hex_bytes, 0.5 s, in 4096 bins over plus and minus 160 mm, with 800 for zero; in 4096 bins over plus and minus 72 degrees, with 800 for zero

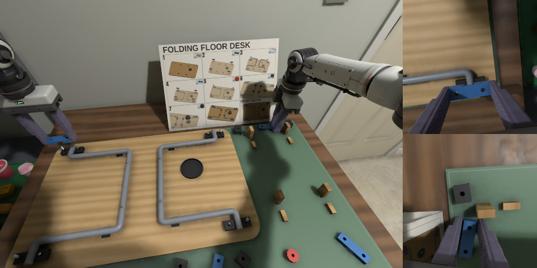R 278 514 504, 0 100 0, -6 0 -100, 27. L -425 432 374, 0 100 0, -99 0 -14, 67. Base. Camera 538, 0 74 67, 100 0 0

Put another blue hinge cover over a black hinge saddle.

7F2801721800800800E598008008008008008008A3800800800
